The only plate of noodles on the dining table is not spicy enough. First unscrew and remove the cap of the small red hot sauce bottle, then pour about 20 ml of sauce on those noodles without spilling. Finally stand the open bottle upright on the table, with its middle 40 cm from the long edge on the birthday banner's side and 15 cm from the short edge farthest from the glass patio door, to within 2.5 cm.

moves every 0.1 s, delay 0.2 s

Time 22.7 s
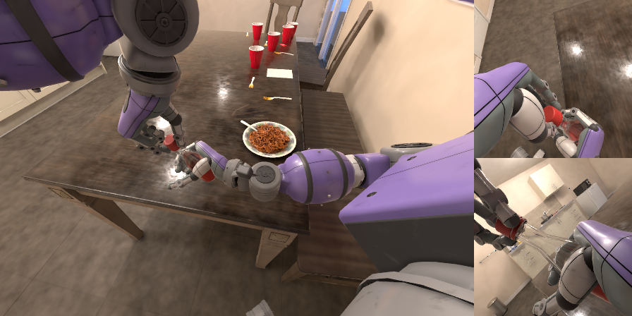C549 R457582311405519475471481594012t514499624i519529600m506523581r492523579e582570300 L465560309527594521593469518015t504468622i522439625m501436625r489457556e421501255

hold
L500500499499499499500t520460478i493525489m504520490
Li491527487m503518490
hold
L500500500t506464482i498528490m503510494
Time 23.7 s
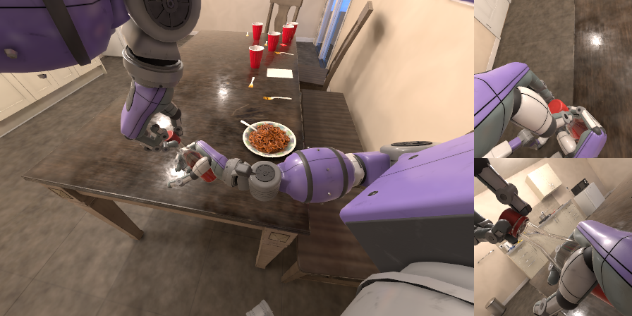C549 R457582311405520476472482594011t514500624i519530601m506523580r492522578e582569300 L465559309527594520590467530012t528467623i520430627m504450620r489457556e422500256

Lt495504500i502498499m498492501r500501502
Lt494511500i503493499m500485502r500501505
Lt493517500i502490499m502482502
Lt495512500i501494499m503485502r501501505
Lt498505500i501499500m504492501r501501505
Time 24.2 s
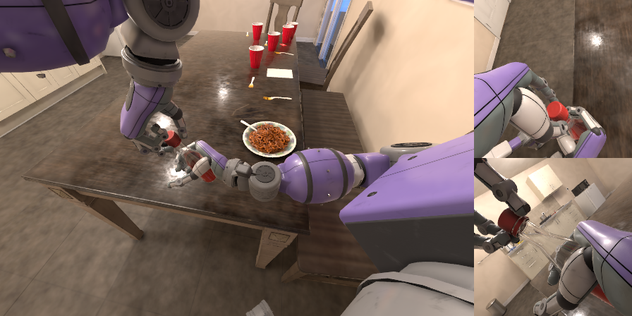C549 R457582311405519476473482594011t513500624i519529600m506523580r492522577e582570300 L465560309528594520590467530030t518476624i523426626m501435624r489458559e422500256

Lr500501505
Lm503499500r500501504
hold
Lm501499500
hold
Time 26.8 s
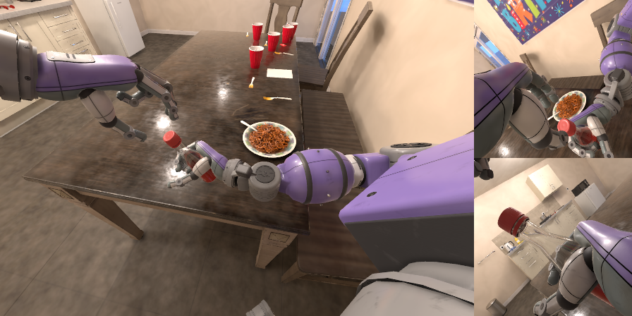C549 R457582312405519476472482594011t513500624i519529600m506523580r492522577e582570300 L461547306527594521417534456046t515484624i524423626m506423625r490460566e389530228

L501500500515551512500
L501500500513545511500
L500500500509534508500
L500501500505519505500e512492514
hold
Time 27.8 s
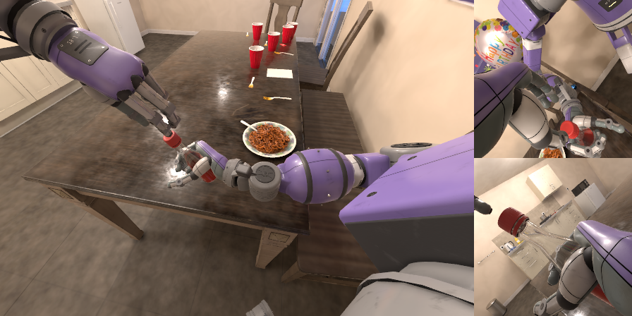C549 R457582311405519476472482594011t513500624i519529600m506523580r492522577e582570300 L461547306528594520412517545046t515484624i524423626m506423625r490460566e403531248

L499518508498502495500
L501520508498502495500
L503518506
L504514503
L504511502500500500500
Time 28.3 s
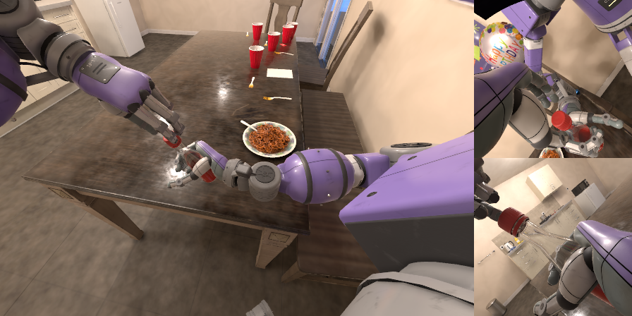C549 R457582311405519476472482594011t513500624i519529600m506523580r492522577e582570300 L462556310536592516415525546046t515484624i524423626m506423625r490460566e406538250

L503507501
hold
L500501500
hold
hold
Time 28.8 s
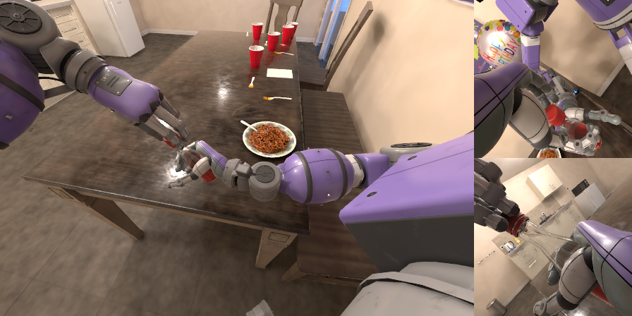C549 R457582311405519476472482594011t513500624i519529600m506523580r492522577e582570300 L463559310536592516415525546046t515484624i524423626m506423625r490460566e406540250

Lt500496500i500505500m500504500
Lt500495500m500505500
Li500506500
Lt500496500i500506500m500505500
Lt500497500i500506500m500504500
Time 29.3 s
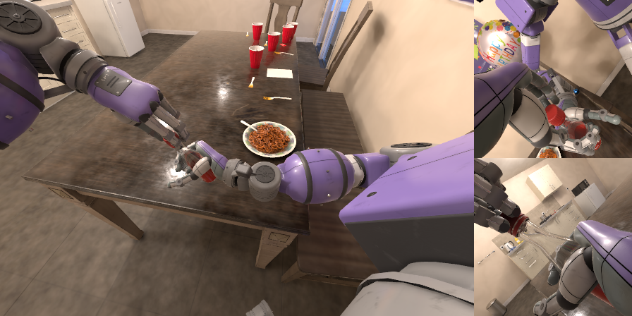C549 R457582311405519476472482594011t513500624i519529600m506523580r492522577e582570300 L463559310536592516415525546038t515480624i524427626m506427625r490460566e406540250

Lt500497500i500506500m500505500
Lt500497500i500506500m500505500
Lt500497500i500501499m500505500
Lt500497500i500500499m500499500
Lt500496501m500499500
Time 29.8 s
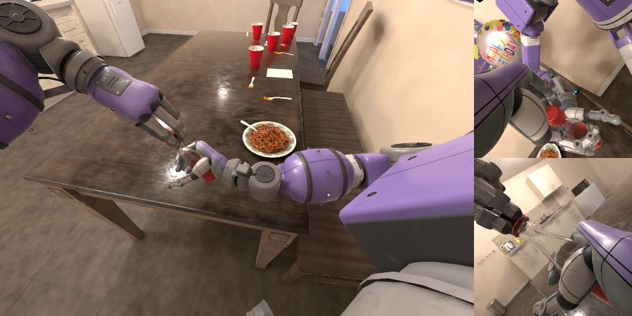C549 R457582311405519476472482594011t514500624i519529600m506523580r492522577e582570300 L463559310536592516415525546027t515476624i524434626m506433625r490460566e406540250

Lt500496500
Lt500496500i500499500
Lt500495500
hold
Lt500496500
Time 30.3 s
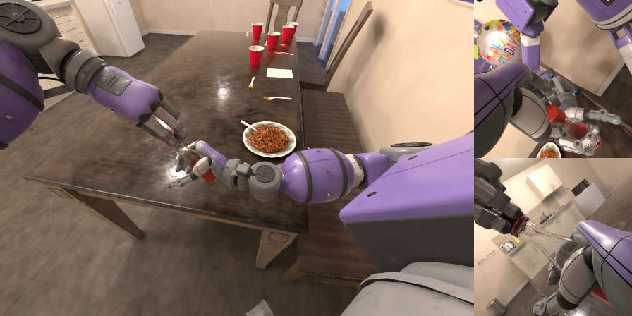C549 R457582311405519476472482594011t513500624i519529600m506523580r492522577e582570300 L463559310536592516415525546023t515471624i524432625m506432625r490460566e406540250

Lt500496499i499502500m500504499r500500499
Lt501490497i499505499m500507498r500500497
Lt501485494i499508498m500510496
Lm500509497r500500497
Lt501484495i499508498m500510497r500500497
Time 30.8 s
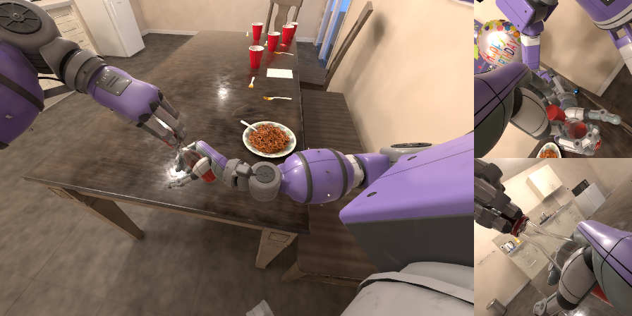C549 R457582311405519476472482594011t513500624i519529600m506523580r492522577e582570300 L463559310536592516415525546020t516468624i524433625m506432625r490460564e406540250

hold
Lr500500497
Lr500500497
L500500500498495499500
L500500500493483497500m499509497r500499497e488502488
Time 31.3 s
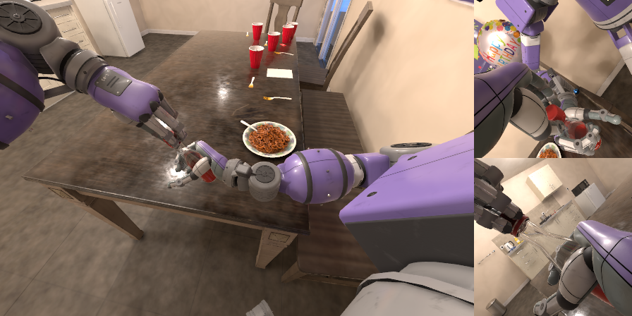C549 R457582311405519476472482594011t513500624i519529600m506523580r492522577e582570300 L463559310536592516415525546019t516468624i524434625m507433625r490460560e406540250

L500500500488470495500
L499500499484458493500t502483494
L499500499482452491500t502482494i499508498m500510496r500499499e470503460
L499499500481449491500
L500499500482452491500r500498499e477478465
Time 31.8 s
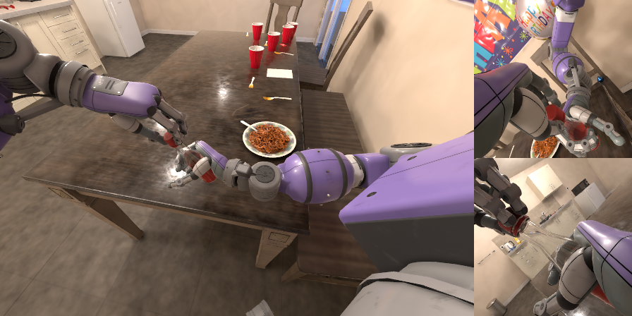C549 R457582312405519476472482594011t513500624i519529600m506523579r493522577e582570300 L463559310535592516408537485019t515468624i524434625m506433625r490458557e396542237

L500499500485458492500
L499500500487465493500e490467482
L499500500488468494500
L499499500488468494500e498474494
L500500500488469495500e501495502
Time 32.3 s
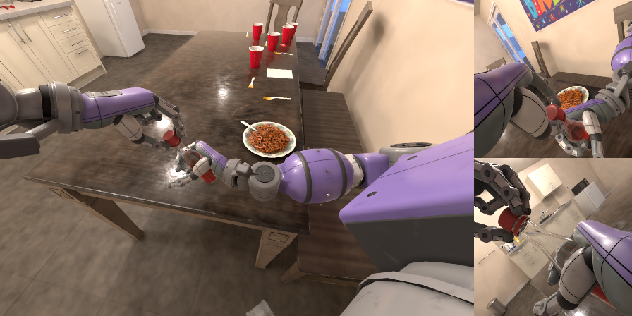C549 R457583312405519475472483594011t513500624i519529600m506523579r493522577e582570300 L463560310535592516450533420019t516468624i524434625m506434625r490457556e388527225

L500500500487468495500e502511507
L499499501486463494500
L499499501484456492500
L500499501482451491500
L500499501480449491500
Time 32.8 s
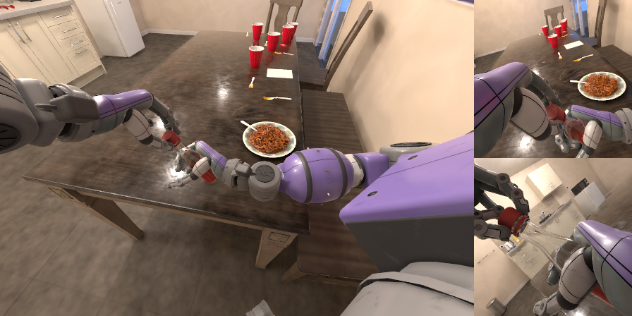C549 R457583311405519476472483594011t513500624i519529600m506523579r493522577e582570300 L463559310536592516513511402019t516468624i524434625m506434625r490457556e390527230

L499500501480449492500e529481539
L499500500479448492500t500482494m499508498e533475537
L499499500479448492500
L499499500479448492500e535470526
L499501500479448491500e534461518
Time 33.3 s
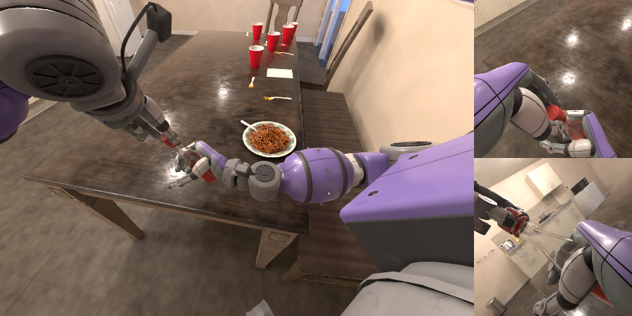C549 R457582311405520476472483594011t514500624i519529600m506523580r492522577e582569301 L463559310536592517586474456019t515470624i524435625m506435625r490457556e405517249

L499500499478447491500e535459513
L500500499480450491500e533464509
L500499500483456492500e526477507
L498496500488470494500e516487504
L496492498494486497500e507489499
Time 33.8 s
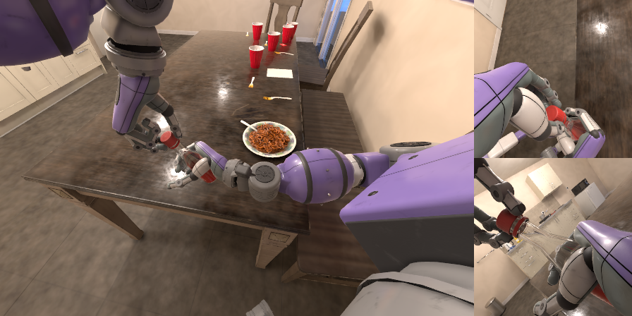C549 R457582311405520476472482594011t513500624i519529600m506523579r492522577e582570300 L463559310535592517579461548019t515470624i524436625m506435625r490457556e422500256

L494485497t502480493i499505498e501488494
L492479496e497488491
L493481497t501484495i499505499m500507497e497490492
L497489498t501488496i499505499m501506497
hold
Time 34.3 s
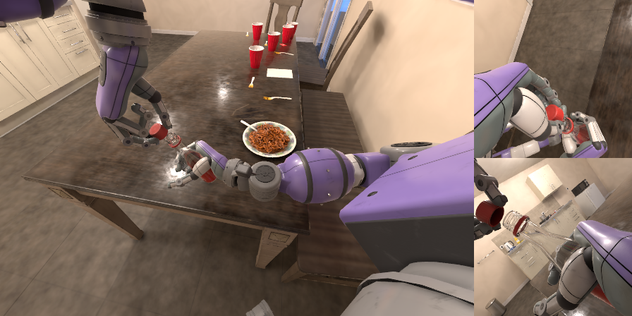C549 R457582311405519476472482594011t513500624i519529600m506523579r492522577e582570300 L459551309535592516571462560019t515468624i524434625m505433626r490457556e423494253

Lt501488497
hold
R505501505 L499501501500500502500
R514502515502501498500 L497502503500501505500
R524504527503502497500 L495503505500503507500
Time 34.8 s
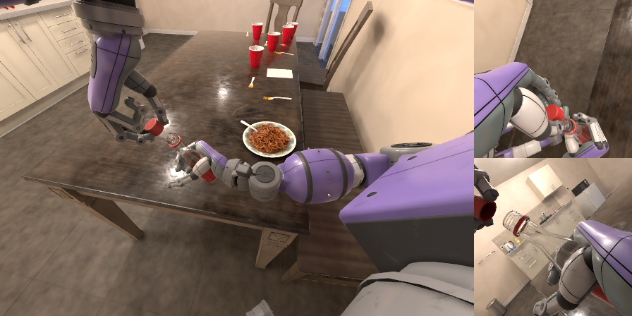C549 R457582312405519476472482594011t513500624i519529600m506523579r492522577e583569300 L459550309534592516571463560020t515469624i524434625m507433625r490457556e423494253

R532505535504502496500 L493504506501504505500
R536506540504502496500 L490506507501506504500
R536505541504503496500 L487508509501508504500
R537506542504503495500 L484510512501510504500
R538506542504503495500e513478498 L481513515501511505500
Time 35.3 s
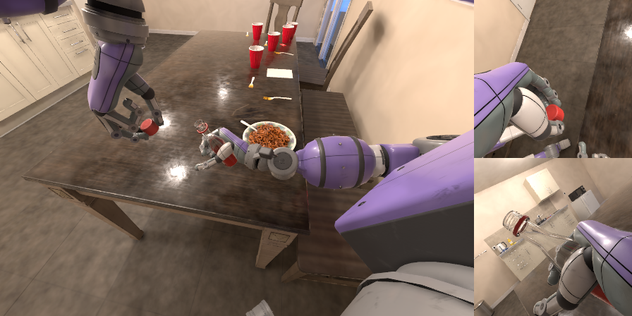C549 R473585330405526481475477594011t513500624i519529600m506523579r493522577e593561296 L454553312527595514580469552020t515469624i524434625m507433625r490457556e425494255

R537506541504503496500e508473505 L478515516501512506500
R537505542504503496500 L478517516502514506500t501487496m499508498
R536505541503502496500 L478517516502514506500t502485495i499507498
R537505542504502496500 L478519516501513506500t502483494m499509497
R537506541504503496500 L478521516500513506500t502482494i498508498m500510496
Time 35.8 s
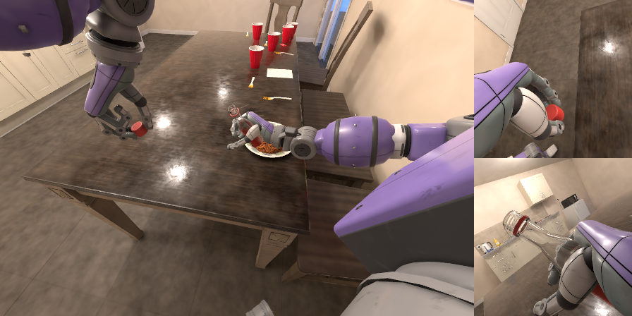C549 R493589353407534488478472593011t513500624i519529600m506523579r493522577e597549298 L443561320521597511592477531020t515468624i524434625m506433625r490457556e424499257

R537506541504503495500 L478522516501514505500
R536506540504503495500 L478524516501513505500e497512503
R536507539504503494500 L478526516500513505500e499513504
R538511538505502492500 L478528516500514505500e498516505
R538514536507502489500 L478529516500514505500e498516504
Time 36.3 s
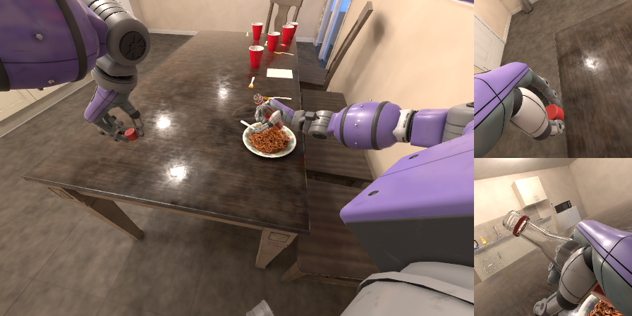C549 R513592375410542495479467592011t513500624i519529600m506523579r493522577e595547301 L431574329514599506599486508019t516468624i523434625m506433625r490457556e423506259

R537517531509502486500 L478531516500514505500e497522505
R532519524509501485500 L479532516500513505500e495528505
R529519519509501484500 L478533515500513505500e496529503
R524517514509500483500 L479533515499513504500e499527503
R521512512510500483500 L481533515499512504500e501532503
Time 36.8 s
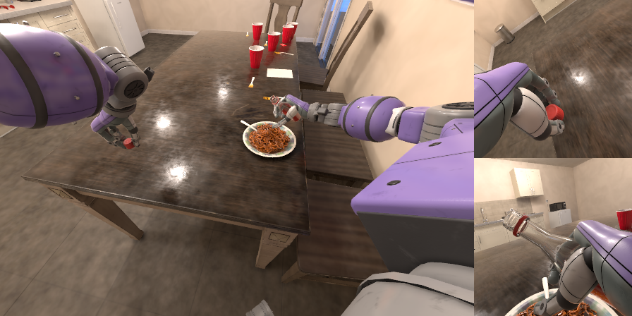C549 R531602390422562504472460587011t513500624i519529600m506523579r493522577e590551304 L419590337506600502598495483019t516468624i523434625m506433625r490457556e421519261

R517511509509500483500 L484537512500511503500
R515507508508501484500 L487539510500508503500
R512504507508501486500 L491541507500506502500t500483495
R509502505507500488500 L496538504e508534501
R507501503506500489500 L498533502501501500500e507531499
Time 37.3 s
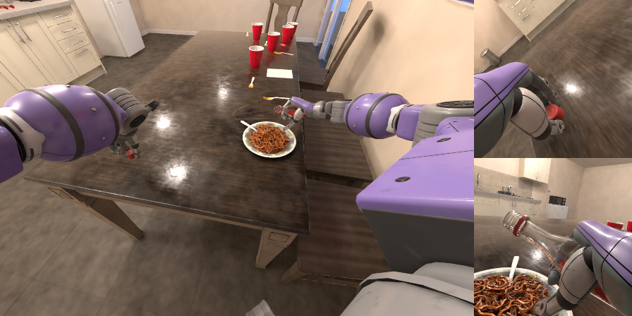C549 R541609395442580516460456580011t513500624i519529600m506523579r493522577e590550305 L411610343500600499594499465019t516468624i523434625m506433625r490457556e424536263

R505501502504500491500 L499525500e506524499
R505501502504500492500 L500519500e506520498
R503500502503500494500 L501514500e505515499
R502500501502500496500 L501510500e504511499
R501500500501500498500 L500505500
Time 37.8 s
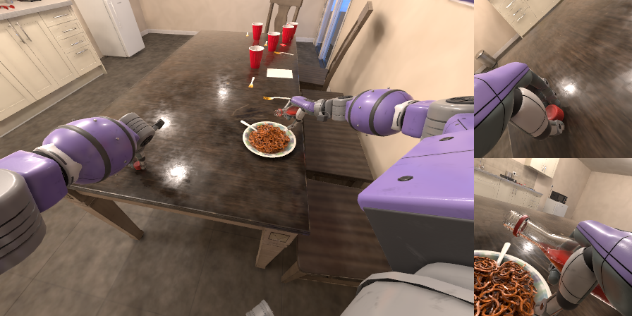C549 R544609397455586523453456577011t513500624i519529600m506523579r493522577e591548304 L410622343501600499593499464019t515468624i523434625m506433625r490457556e427548263

L500502500
hold
hold
hold
hold
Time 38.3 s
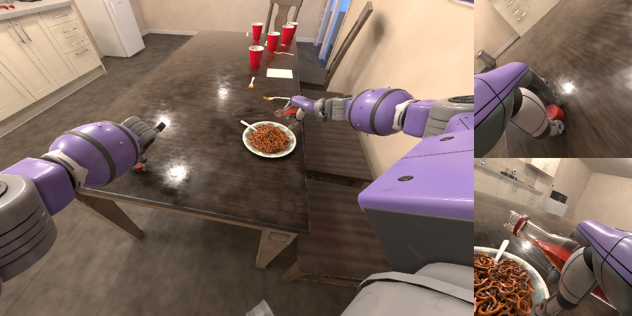C549 R545610397457587524453456576011t513500624i519529600m506523579r493522577e591547304 L410624343500600500593499464019t515468624i523434625m506433625r490457556e428550263

hold
hold
hold
hold
hold
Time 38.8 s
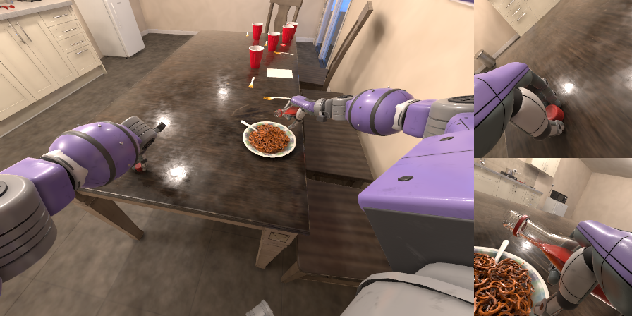C549 R545610397457587524453456576011t513500624i519529600m506523579r493522577e591547304 L410624343501600500593499464019t515468624i523434625m506433625r490457556e428550263

hold
R502499501502500495500 Lt501491497i500504499m500505498
R503500502504500492500 Lt500499500i500501500m500501500
R503499502505500492500 L500500499t500501500i500499500m500499500e499504499
R502500501504500494500 Lt500502500i500498500m500498500e499505498
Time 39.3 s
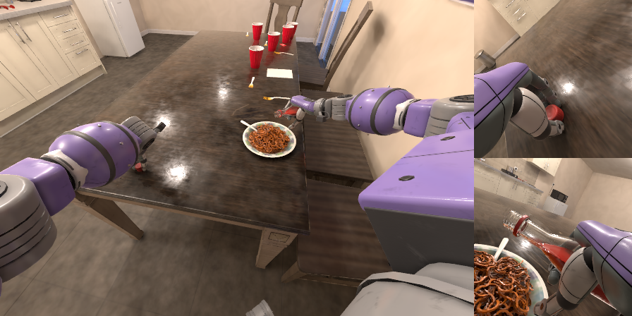C549 R546610398462589526450456575011t513500624i519529600m506523579r493522577e592547304 L410624343500600500593499464020t515469624i524434625m506433625r490457556e428550263

R501499500502500496500 Lt500502500i500497500m500498500
L500500500t500502500i500497500m500497500
Lt500512500i500492500m500492500r500502504e500504499
L500498500t500516500i500490500m500490500r500503506
L499493500t500512500i500493500m500493500r500502507e496502498
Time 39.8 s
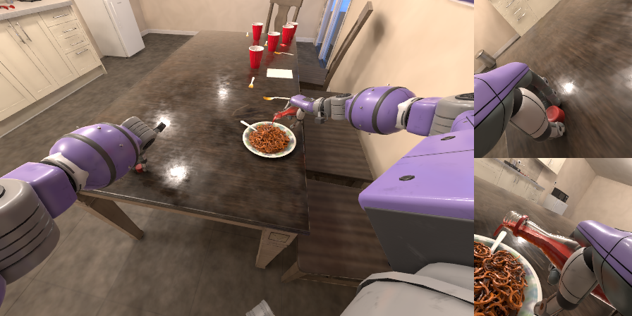C549 R546610398467590529448457573011t513500624i519529600m506523579r493522577e592546304 L410624343501600500593499464029t515473625i524429625m506428626r490457556e428552262

L499486500t500505500i500498500m500498500r500501506e493499497
L500481500r500500504e490494497
R500500500500500499500 L500475500t501499500r500500503e489489498
L497474498r500500502
L494474497
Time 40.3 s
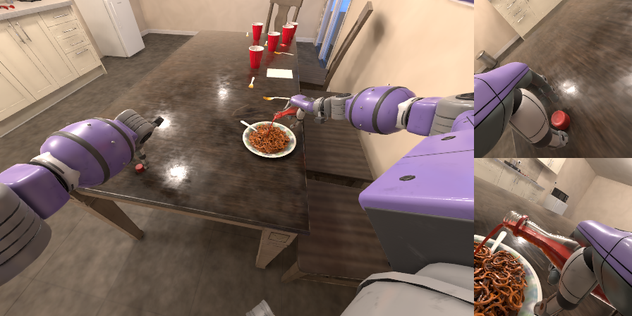C549 R546610398467590529447457573011t513500624i519529600m506523579r493522577e592546304 L410616343500600500593500464047t515485625i524423625m506422626r490459565e423549261

L490477495
L488477494
L485480492
L483482491
R499499499498500503500 L482482491
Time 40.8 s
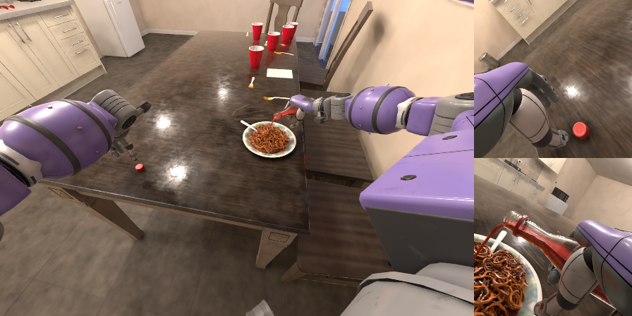C549 R546610398467590529447457573011t513500624i519529600m506523579r493522577e592546304 L405603340500600500593500464046t515484625i524423625m506422626r490459566e415544257

R498499499497500506500 L484482492
R499499499497500506500 L485484492
R499500499498500504500 L487487493e490491494
L493493496e495492498
hold
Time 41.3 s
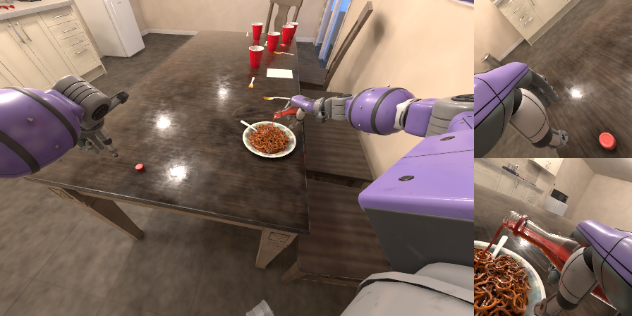C549 R545610398460588526451456575011t513500624i519529600m506523579r493522577e592547304 L396595336500600500593500465046t515484625i524423625m506422626r490459566e408539252

L500499500
hold
hold
hold
hold
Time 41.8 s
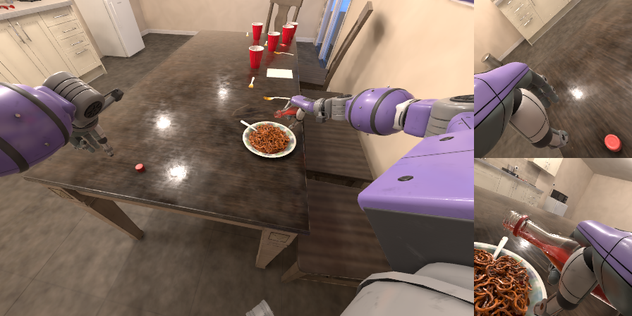C549 R545610398460588526451456575011t513500624i519529600m506523579r493522577e592547304 L396594336500600500593500464046t515484625i524423625m506422626r490459566e408538252

hold
hold
hold
hold
hold
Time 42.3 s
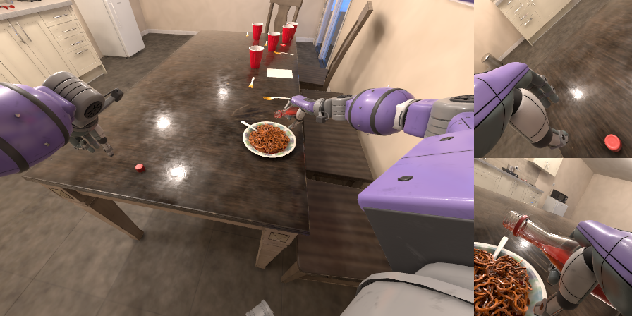C549 R545610398460588526451456575011t513500624i519529600m506523579r493522577e592547304 L396594336500600500593500464046t515484625i524423625m506422626r490459566e408538252

hold
hold
hold
R499498499498500503500
R498498498495500507500
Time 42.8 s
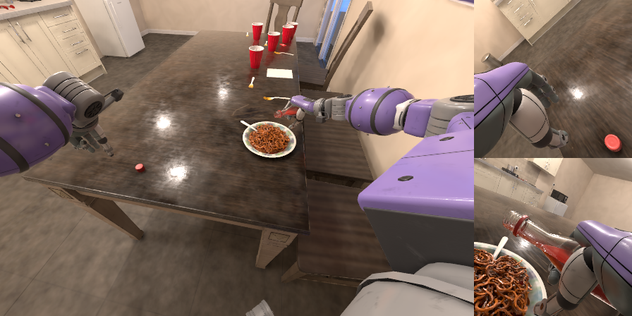C549 R545610398460588526451456575011t513500624i519529600m506523579r493522577e592547304 L396594336500600500593500464046t515484625i524423625m506422626r490459566e408538252

R496498498494500510500
R495498497493500512500
R493498496492500514500
R491497495491500516500
R484496492490500516500
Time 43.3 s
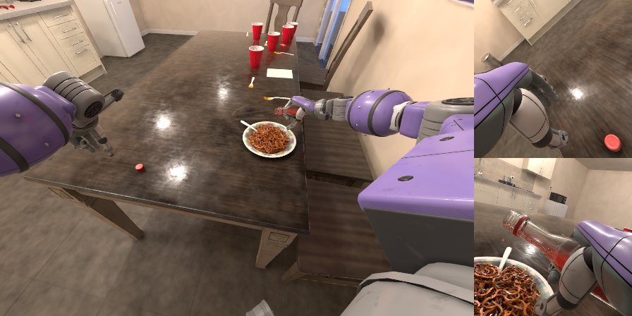C549 R542609396444581516459456580011t513500624i519529600m506523579r493522577e589550305 L396594336500600500593500464046t515484625i524423625m506422626r490459566e408538252

R475495487490500515500
R465492482490499514500
R458490478490499513500
R455490477491499511500
R453490476491498511500
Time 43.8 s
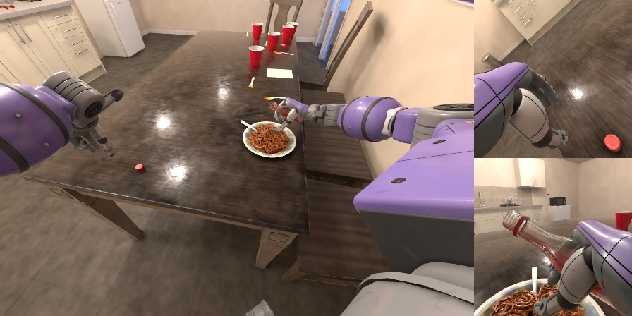C549 R527605388424565502470462588011t513500624i519529600m506523579r493522577e590551304 L396594336500600500593500464046t515484625i524423625m506422626r490459566e408538252

R453490476491498511500
R454490476492498510500
R452490475492498510500
R453490476492498510500
R453490476491499511500
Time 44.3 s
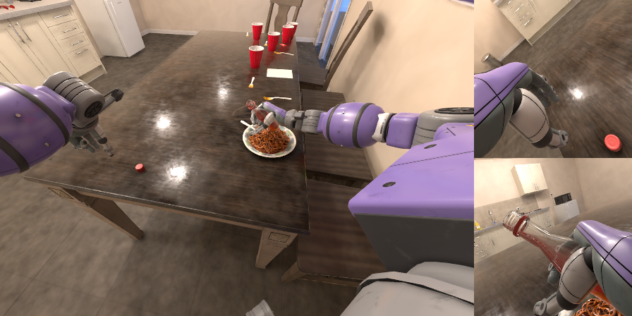C549 R501599375413548491474471592011t513500624i519529600m506523579r493522577e589554304 L396594336500600500593500464046t515484625i524423625m506422626r490459566e408538252

R452490475491499511500
R453490476492498510500
R452490475491498510500
R454490476491499510500
R453491476491499510500
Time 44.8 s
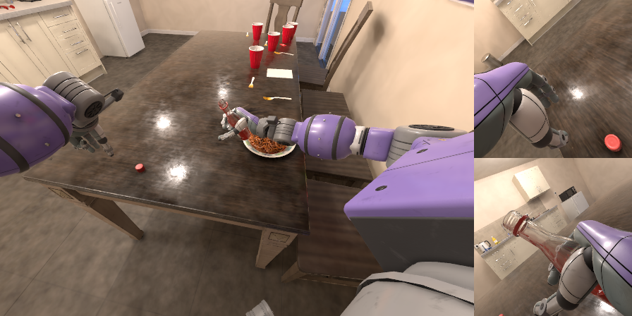C549 R476593361406527482476482595011t513500624i519529600m506523579r493522577e582564304 L396594336500600500593500464046t515484625i524423625m506422626r490459566e408538252

R452491476492498510500
R452491475492498510500
R454494476492499510500
R455500476491499510500
R464512481493499508500
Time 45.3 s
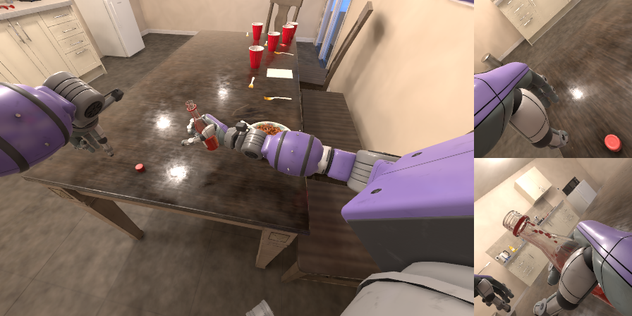C549 R451588348403506476476492597011t513500624i519529600m506523579r493522577e567581300 L396594336500600500593500464046t515484625i524423625m506422626r490459566e408538252

R476524488496500505500
R489529494498500502500
R496525498
R499520500
R500515500
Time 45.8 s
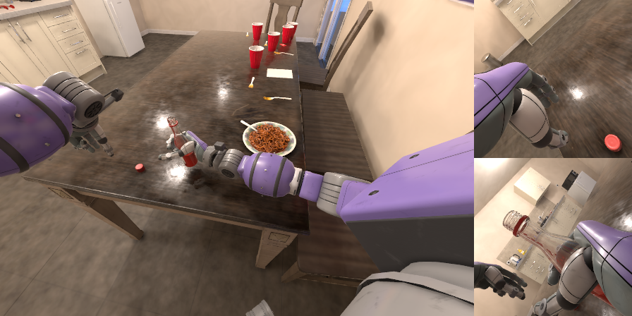C549 R439598342403495475475498597011t513500624i519529600m506523579r493522577e555590296 L396594336500600500593500464046t515484625i524423625m506422626r490459566e408538252

R500511500
R500507500
R500503500
hold
hold
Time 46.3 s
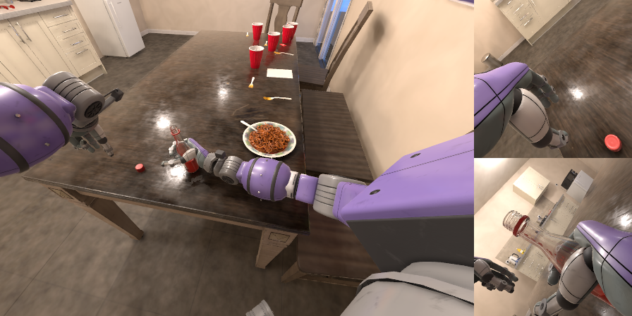C549 R439603342403495475475497597011t513500624i519529600m506523579r493522577e553590295 L396594336500600500593500464046t515484625i524423625m506422626r490459566e408538252

R500500500500500500500t500501500i500499499m500500496r500499495
Rt501500500i500501500m500499500r500499500
Rt500499500m500501500r500501500
Rt500499500i500502501m500502500r500501500
Rt499498500m500502500r499502500
